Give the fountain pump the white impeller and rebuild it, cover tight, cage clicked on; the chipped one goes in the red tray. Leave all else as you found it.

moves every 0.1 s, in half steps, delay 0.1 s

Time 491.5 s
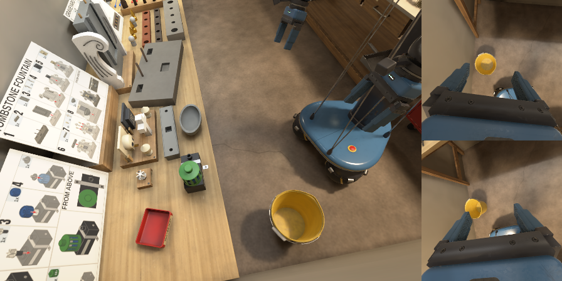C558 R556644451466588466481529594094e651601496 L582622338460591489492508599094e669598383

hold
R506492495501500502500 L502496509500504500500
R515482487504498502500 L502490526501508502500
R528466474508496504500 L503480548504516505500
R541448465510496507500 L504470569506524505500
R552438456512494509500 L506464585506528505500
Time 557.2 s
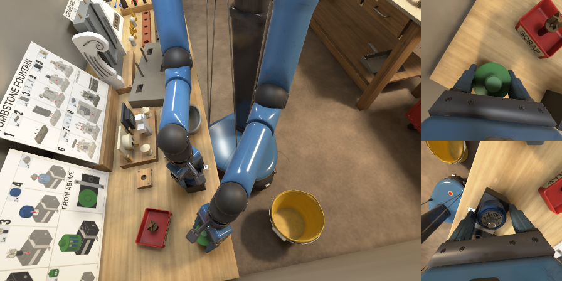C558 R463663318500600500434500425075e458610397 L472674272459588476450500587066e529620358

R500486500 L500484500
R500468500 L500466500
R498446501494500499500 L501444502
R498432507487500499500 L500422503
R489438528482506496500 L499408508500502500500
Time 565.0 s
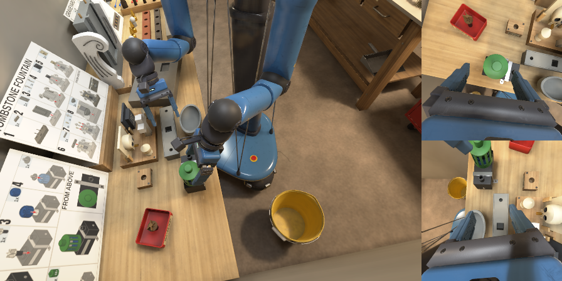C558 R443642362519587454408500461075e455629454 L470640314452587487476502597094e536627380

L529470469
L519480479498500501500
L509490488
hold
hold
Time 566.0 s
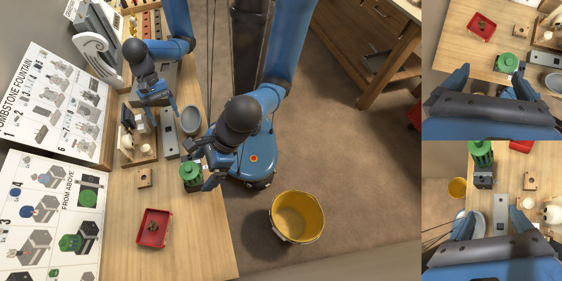C558 R443642362519587454408500461075e455629454 L476634308451586485476503597094e536627376

hold
hold
hold
hold
hold
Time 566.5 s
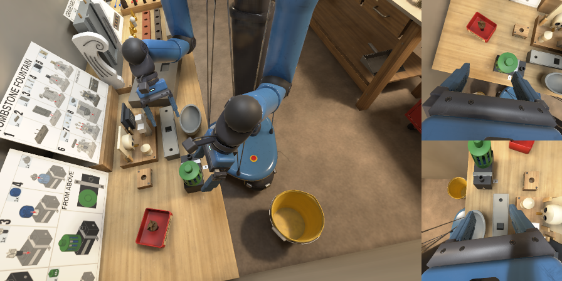C558 R443642362519587454408500461075e455629454 L476634308451586485476503597094e536627376

done
